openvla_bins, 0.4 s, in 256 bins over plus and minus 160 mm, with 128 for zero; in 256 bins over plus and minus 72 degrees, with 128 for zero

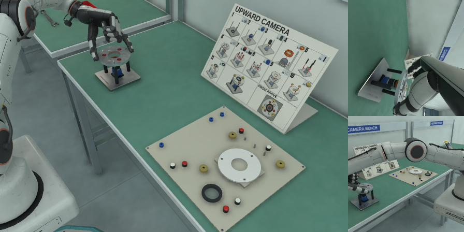R -232 -245 1167, 35 93 -12, 90 -30 31, 82, tips 20 -3 177, 22 135 178, 9 64 89, -14 61 79, -31 60 72. Camera 720, 0 -73 -68

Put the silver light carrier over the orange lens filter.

128 137 136 128 128 128 125 129 128 128 128 128 128 128 128 128 128 128 128 128 128 128
